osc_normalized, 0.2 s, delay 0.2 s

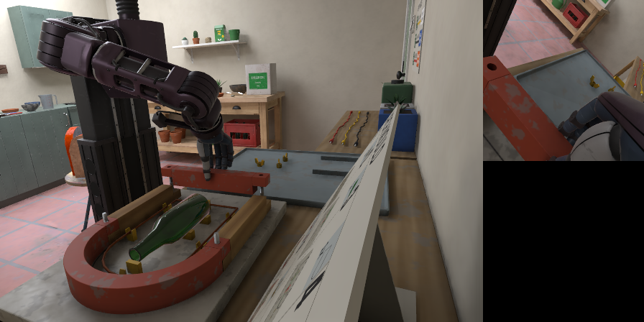R 489 -192 102, -4 -1 -100, -39 92 1, 22, tips 15 25 107, 19 62 109, 2 58 109, -11 55 105, -24 70 92. Base. Camera 919 -683 321, -55 78 -29, 83 56 -6

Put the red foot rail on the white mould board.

[0.000, 0.004, -0.026, -0.024, 0.010, -0.001, 0.81, 0.000, 0.000, 0.000, 0.000, 0.000, 0.000, 0.000, 0.000, 0.000, 0.000, 0.000, 0.000, 0.000, 0.000, 0.000, 0.000, 0.000, 0.000]
